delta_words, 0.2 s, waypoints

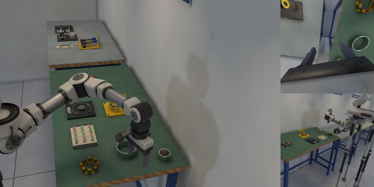R 39 788 780, 0 100 0, -64 0 77, 78. Base. Camera 955, 3 53 85, 100 -6 0

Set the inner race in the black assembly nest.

R right 32 down 22 away 43 ccw 7 B500500500
